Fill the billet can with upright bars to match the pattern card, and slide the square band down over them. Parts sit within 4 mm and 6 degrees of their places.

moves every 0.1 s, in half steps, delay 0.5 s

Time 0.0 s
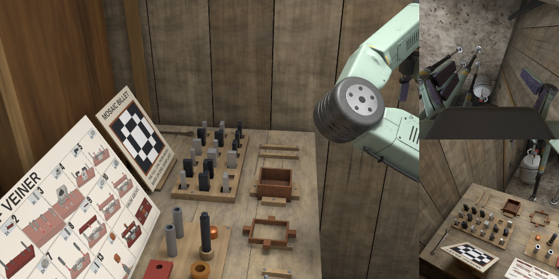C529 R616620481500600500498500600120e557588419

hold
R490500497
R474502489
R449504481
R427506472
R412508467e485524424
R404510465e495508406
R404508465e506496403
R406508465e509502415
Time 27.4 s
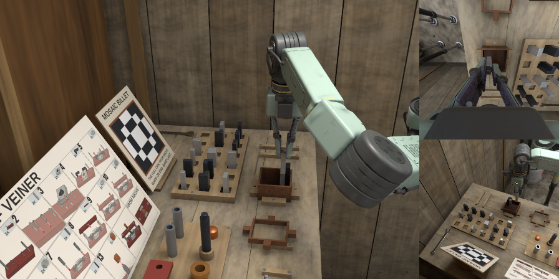C529 R539637475500600500402500519011e558599389

R500550500
R500542500
R500528500
R500516500
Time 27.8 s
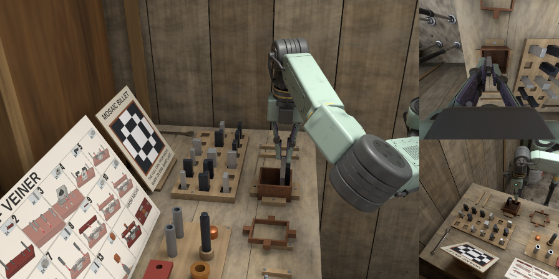C529 R539642475499600500402499518011e558601389

R500510500
hold
hold
R500500500
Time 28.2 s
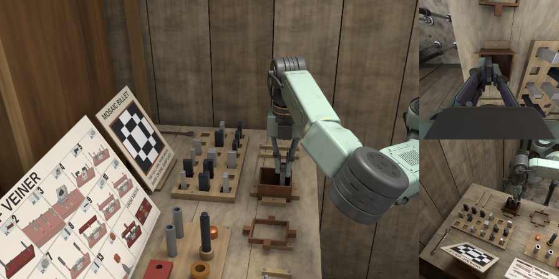C529 R539651475499600500402499519011e557605387

hold
R500500500500500500510
R500500500500500500508
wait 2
R500498500
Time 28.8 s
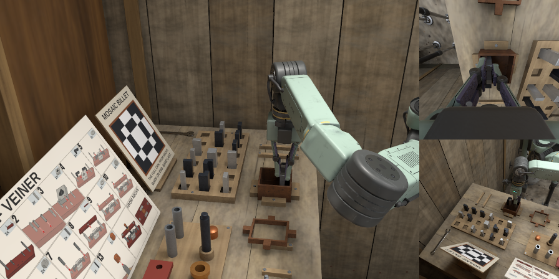C529 R539653475499600500402499519011e557606387

R500488500
R496476501500500500505
R474476502
R448484506
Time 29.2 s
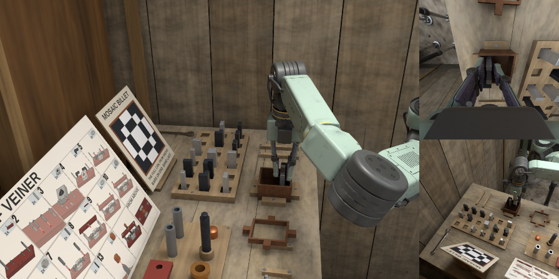C529 R539653475499600500402499519019e557606387

R421490510
R404492511
R400494510
R400498511
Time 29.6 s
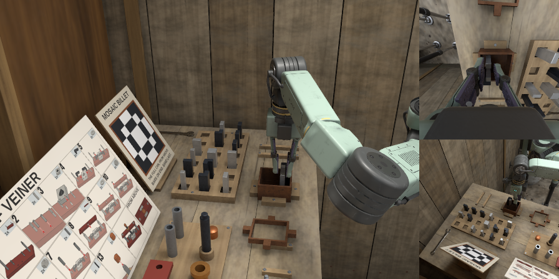C529 R538650475499600500402499519021e557605388

R395500512
R395502512
R398500511
R396500510
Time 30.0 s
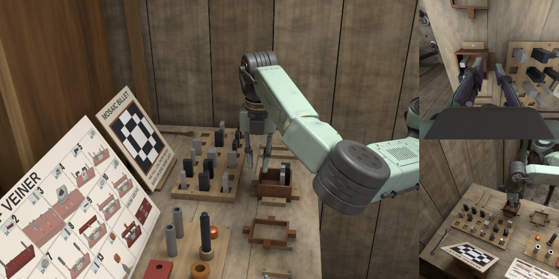C529 R521648477500600500402500519024e552605393

R402502510499502502500
R415506510
R434508508499500502500
R456510505
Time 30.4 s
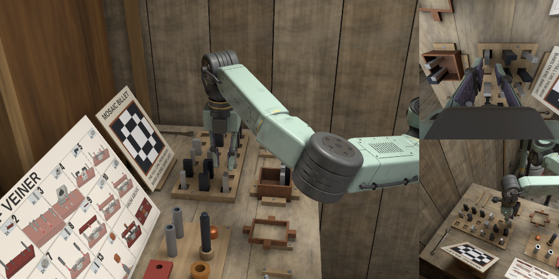C529 R500648480500600500402500519024e545605402

R476510503
R489510501
R496506501
hold
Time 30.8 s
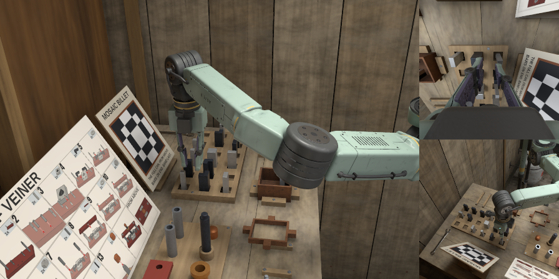C529 R481648482501600500402501519024e538606414

hold
hold
hold
R500510500
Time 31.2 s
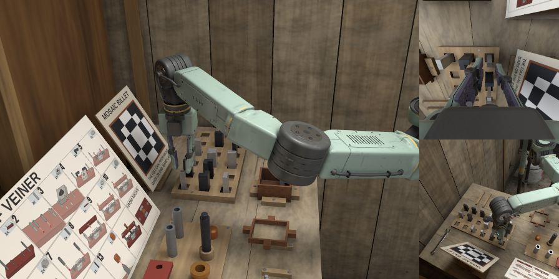C529 R476650483500600500402500519024e536607418

R500518500500500500495
R500518500
R500512500
R500506500
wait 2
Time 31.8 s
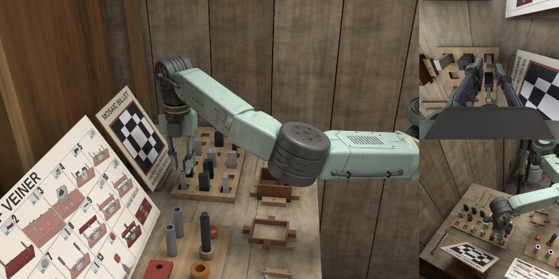C529 R476652483500600500402500519024e536608417

R500500500502500501481
hold
hold
hold
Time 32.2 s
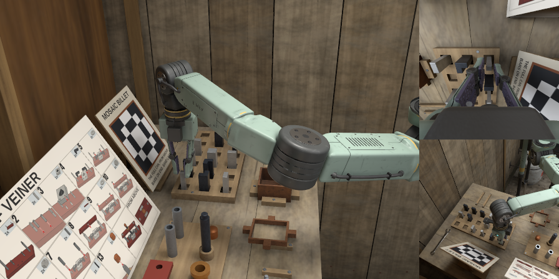C529 R476654483500600500402500519019e536609417

hold
hold
hold
hold
R500492500
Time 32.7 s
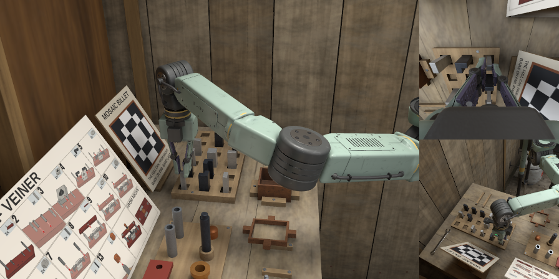C529 R476654483500600501402499519012e536609416

R500480500
R502458501
R504436499
R518426497
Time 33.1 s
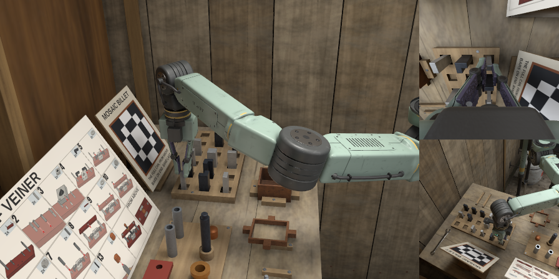C529 R476654483500600501402500519011e536609416

R535432497
R556452495
R576472491
R594488490499500497500
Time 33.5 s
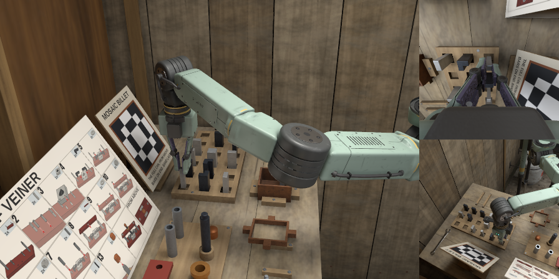C529 R476650483500600501402499519011e536607417

R602496489
R607500489
R609500489
R611502490e534504454
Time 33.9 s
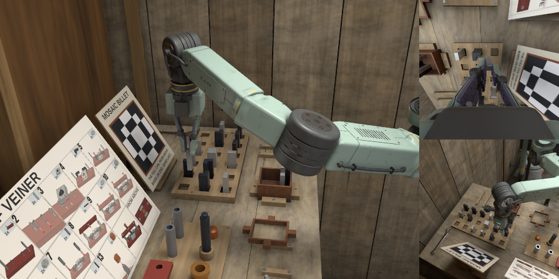C529 R483636482499600501402499519011e539600415

R604502490
R587506491
R561508495
R539510498
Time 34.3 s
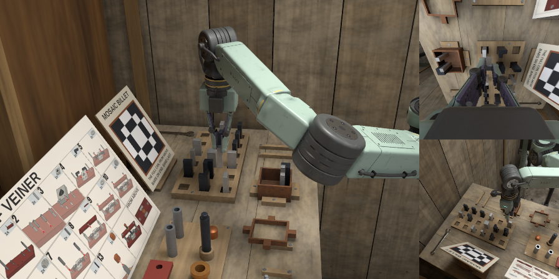C529 R503635479499600500402499519011e546598404

R520510498
R509508499
hold
hold
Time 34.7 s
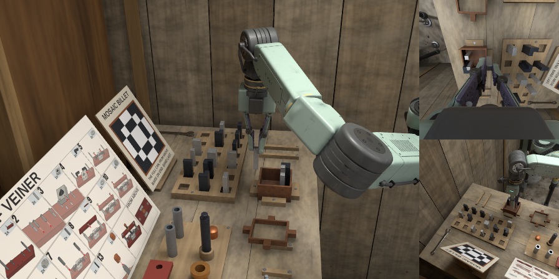C529 R525635477499600500402499519011e553599395

hold
hold
hold
R499508502
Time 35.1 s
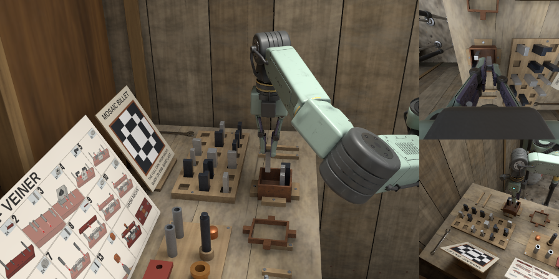C529 R530637476500600500402500519011e555599393

R499516502501500503500
R499530502
R500542500
R500550500
R500550500
R500540500
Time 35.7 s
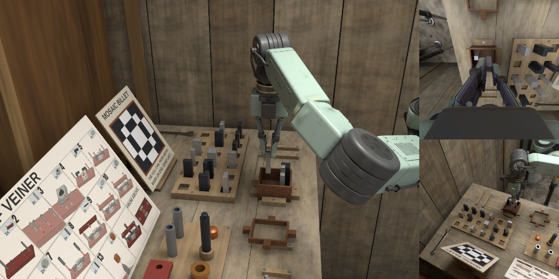C529 R530638477500600500402500519011e555600393

R500530500
R500518500
R500508500
hold
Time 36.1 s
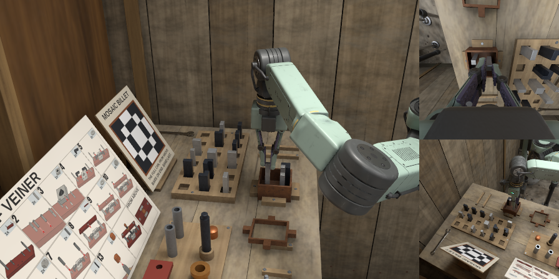C529 R530647477499600500402499519011e554604391

hold
R500500500
hold
R500500500500500500510
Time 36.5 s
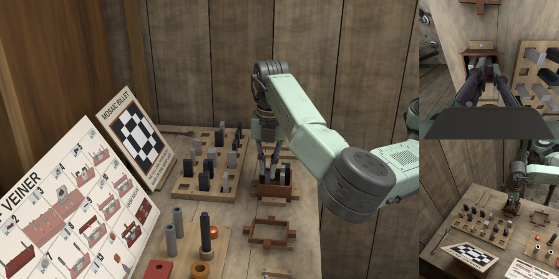C529 R530653477499600501402499519011e554607390

R500500500500500500508
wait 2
R500498500
R500488500
R496476501500500500517
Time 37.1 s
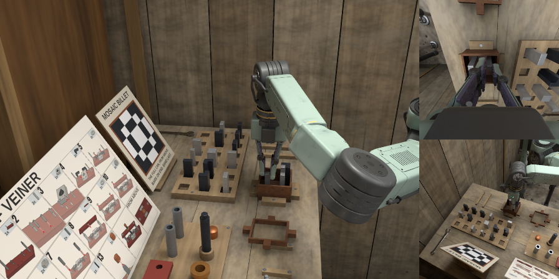C529 R530653477499600501402499519015e554607390

R474474502
R448480504
R425490505
R408494506
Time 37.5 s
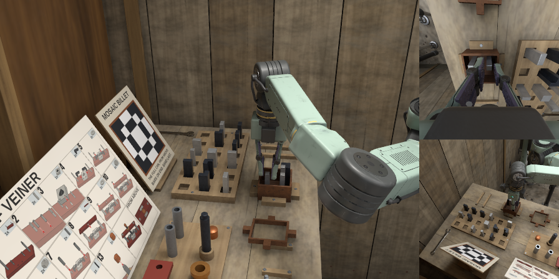C529 R530653477499600501402499519019e554607390

R401498506500500500500
R399500507
R405502507
R418504505
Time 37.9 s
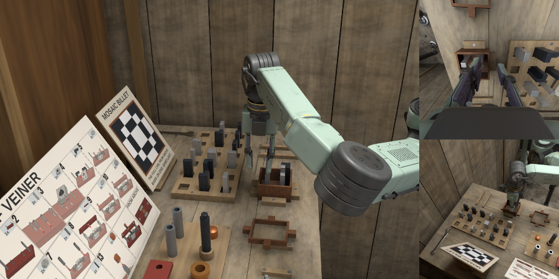C529 R523648477499600501402499519036e552605392

R436508504499500502500
R457510503
R479510501
R489508501
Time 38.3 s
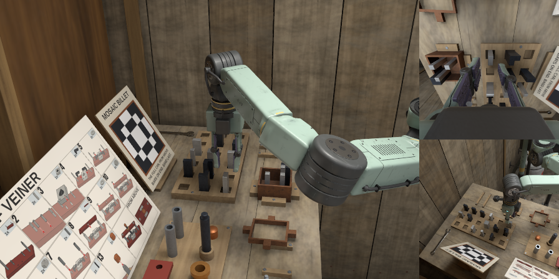C529 R502648479501600501402500519036e546606400

R496506501
hold
hold
hold
